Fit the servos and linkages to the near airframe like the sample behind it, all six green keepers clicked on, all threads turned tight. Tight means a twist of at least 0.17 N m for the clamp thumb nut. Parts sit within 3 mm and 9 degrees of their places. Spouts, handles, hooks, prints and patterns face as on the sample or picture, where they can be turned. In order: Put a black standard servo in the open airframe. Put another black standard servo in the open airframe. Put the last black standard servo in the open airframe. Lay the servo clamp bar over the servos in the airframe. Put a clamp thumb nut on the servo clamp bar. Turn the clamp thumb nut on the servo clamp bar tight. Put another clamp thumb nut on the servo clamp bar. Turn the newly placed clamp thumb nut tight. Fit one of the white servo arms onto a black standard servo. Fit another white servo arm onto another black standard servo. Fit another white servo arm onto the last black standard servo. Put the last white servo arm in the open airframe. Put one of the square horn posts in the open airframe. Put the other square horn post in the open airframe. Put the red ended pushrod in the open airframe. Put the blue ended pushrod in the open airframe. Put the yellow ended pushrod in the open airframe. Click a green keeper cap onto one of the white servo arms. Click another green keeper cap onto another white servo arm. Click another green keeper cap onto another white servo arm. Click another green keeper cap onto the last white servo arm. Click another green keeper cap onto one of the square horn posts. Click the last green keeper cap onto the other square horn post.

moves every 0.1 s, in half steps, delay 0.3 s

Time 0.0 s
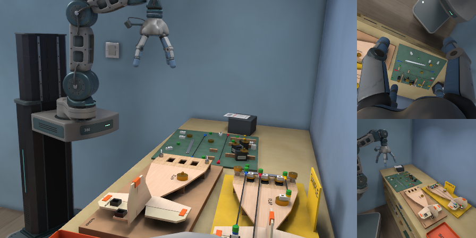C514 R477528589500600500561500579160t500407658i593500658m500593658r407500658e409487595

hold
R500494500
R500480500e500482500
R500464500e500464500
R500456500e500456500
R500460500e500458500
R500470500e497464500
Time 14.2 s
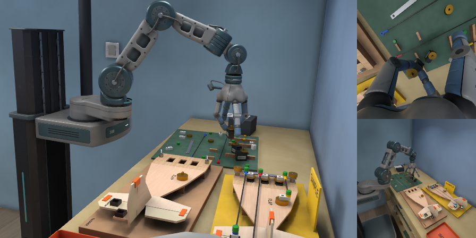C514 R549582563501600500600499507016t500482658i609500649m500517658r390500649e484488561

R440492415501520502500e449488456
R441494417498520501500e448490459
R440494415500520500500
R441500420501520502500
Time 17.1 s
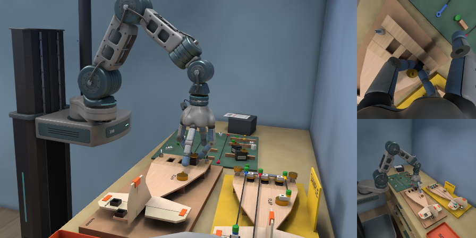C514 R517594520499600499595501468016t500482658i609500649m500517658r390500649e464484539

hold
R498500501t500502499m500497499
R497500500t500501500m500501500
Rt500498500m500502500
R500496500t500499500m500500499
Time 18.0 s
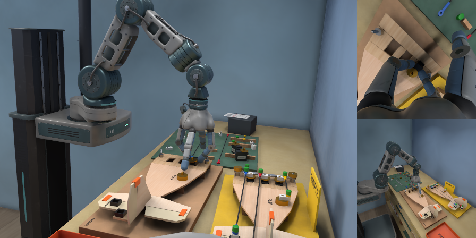C514 R516596520499600499595501468019t500480658i609500649m500518658r390500649e465485539

R554482547501432502500i512500491r489500492
R555492549500428500500i509500493r492500493
R555500549502428499500i506500495r495500495
R556504550503430500500r497500497
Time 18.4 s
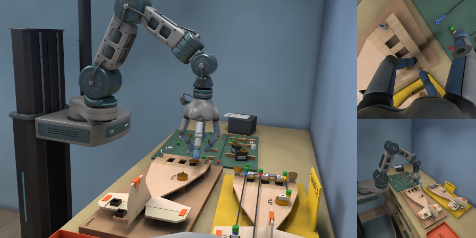C514 R521588525499600499600501493029t500475658i614500646m500524657r385500646e465483542

R556504550502430499500
R556504550500430500500i501500499
R555502549500430500500
R556504550502428499500
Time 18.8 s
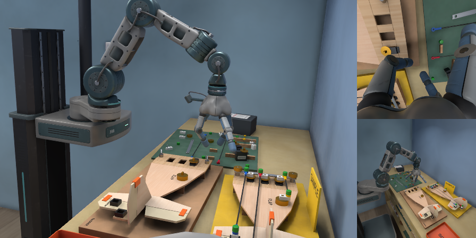C514 R534588535499600500589501545031t500475658i623500639m500525657r377500639e473486546

R555504549500428497500
R555504549500430497500
R553510550502430499500
R549518543500434500500
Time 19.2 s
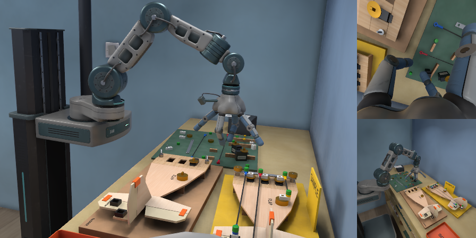C514 R546588546499600500553501585031t500475658i624500638m500525657r376500638e483491550

R535528529499454498500
R518532517500474497500
R506522505500488497500
R501508502
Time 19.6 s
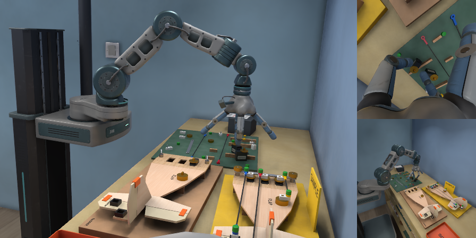C514 R557591556499600500504500600031t500475658i624500638m500525657r376500638e492496556

R498500501500500500500
hold
hold
R500512500
